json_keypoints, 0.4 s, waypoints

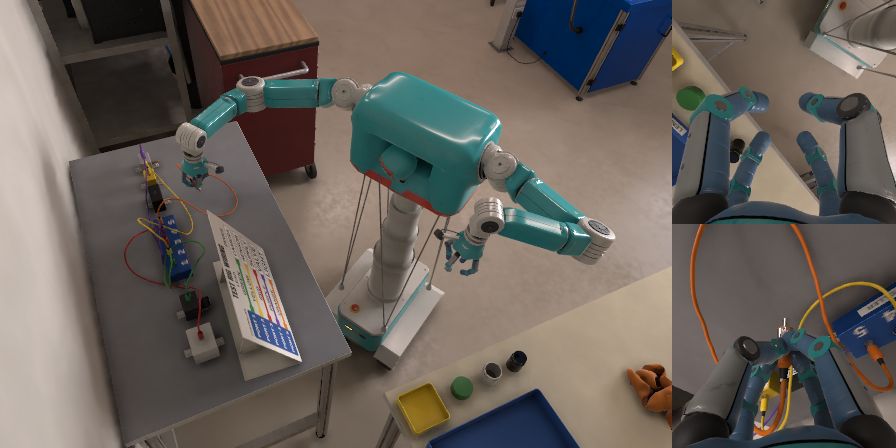R 491 -550 138, 1 -9 -100, 89 -45 5, 3, tips 0 -1 121, 6 0 123, 0 15 122, -14 0 122. L 344 307 271, 6 -11 -99, -29 -95 9, 39, tips 0 26 123, 26 0 123, 0 -26 123, -26 0 123. Base. Camera 1212 445 1419, -53 -32 -78, -58 81 6
{"right": {"points": [489.5, -538.7, 257.6, 480.4, -544.5, 137.5, 501.0, -555.0, 138.7], "thumb": [0.0, -1.2, 120.5], "index": [5.9, 0.0, 123.2], "middle": [0.0, 15.4, 122.4], "ring": [-14.1, 0.0, 122.2]}, "left": {"points": [336.5, 320.7, 390.1, 335.8, 279.4, 273.7, 352.7, 335.5, 268.5], "thumb": [0.0, 25.9, 123.0], "index": [25.6, 0.0, 122.7], "middle": [0.0, -26.3, 122.7], "ring": [-25.8, 0.0, 122.7]}, "base": [0.0, 0.0, 0.000]}

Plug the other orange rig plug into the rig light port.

{"right": {"points": [515.7, -581.3, 285.7, 523.5, -618.6, 171.5, 542.0, -624.3, 176.4], "thumb": [0.0, 23.5, 97.8], "index": [-33.9, 0.0, 80.3], "middle": [0.0, -23.6, 87.4], "ring": [23.7, 0.0, 87.3]}, "left": {"points": [336.5, 320.7, 390.1, 335.8, 279.3, 273.7, 352.7, 335.6, 268.5], "index": [25.7, 0.0, 122.6], "middle": [0.0, -26.2, 122.8], "ring": [-25.7, 0.0, 122.7]}, "base": [-0.3, 0.0, 0.000]}
